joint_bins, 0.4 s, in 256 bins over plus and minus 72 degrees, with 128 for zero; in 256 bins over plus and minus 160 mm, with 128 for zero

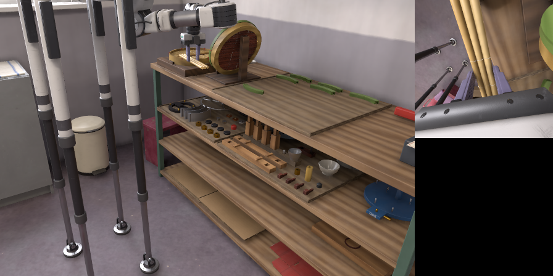R joints 60 97 -87 141 -83 86 1, 538 57 956, -1 0 -100, 98 -18 -1, 38. Torso joints 673. Base. Camera -412 -1375 1365, 53 72 -44, 81 -58 2

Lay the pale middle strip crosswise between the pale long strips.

92 131 123 103 129 126 186 67 128 128 128 128
